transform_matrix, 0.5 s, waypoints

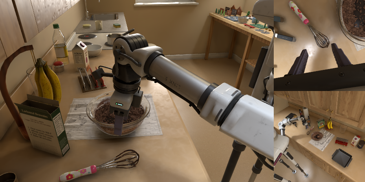R 709 -176 189, 11 -10 -99, -62 -79 1, 58. Base. Camera 866 244 559, -38 -77 -51, -89 45 -1
matrix: 0.777 -0.619 0.113 0.709 -0.611 -0.785 -0.096 -0.176 0.148 0.006 -0.989 0.189; gripper: 0.058
base: 0.000 0.000 0.000

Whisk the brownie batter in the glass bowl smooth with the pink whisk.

matrix: 0.941 -0.270 0.203 0.833 -0.264 -0.963 -0.055 -0.193 0.210 -0.002 -0.978 0.131
